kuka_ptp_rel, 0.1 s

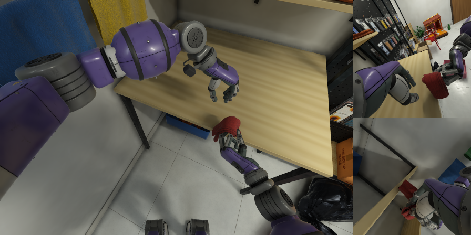R joints -16 19 -2 116 145 -17 133, 378 -198 855, 97 -24 0, 24 97 -8, 1, tips 8 39 123, 23 50 126, 6 60 124, -10 43 56. L joints 92 10 -79 76 95 -59 -35, 464 -146 937, -9 -7 -99, 5 100 -8, 20, tips 15 -29 124, 21 -64 125, 4 -64 126, -13 -65 122. Torso joints 460. Base. Head 0 58. Camera 142 0 1333, 53 0 -85, 0 -100 0

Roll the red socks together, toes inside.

R: PTP_REL {A1 0.22, A2 -1.56, A3 1.40, A4 -1.09, A5 0.78, A6 -3.70, A7 2.16}
R: GRIP(0.0)
L: PTP_REL {A1 -0.11, A2 -0.09, A3 -0.03, A4 -0.20, A5 0.03, A6 0.02, A7 -0.13}
L: GRIP(19.6)
